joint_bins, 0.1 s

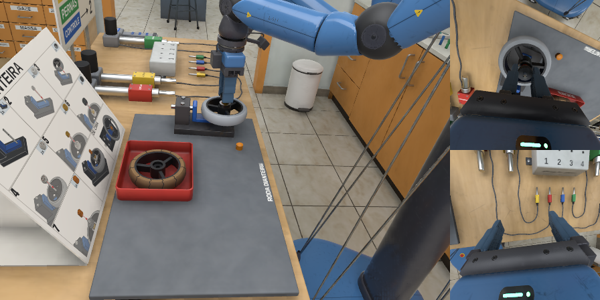R joints 29 1 112 0 -86 142, 474 -430 162, 40 -22 -89, 10 -96 28, 94. L joints -42 36 56 0 -92 51, 499 -161 117, 0 0 -100, -16 99 0, 29. Torso joints 830. Camera 617 651 532, -13 -80 -59, -99 9 10

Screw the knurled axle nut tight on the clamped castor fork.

128 128 128 128 128 128 255 128 128 128 128 128 83 0 128
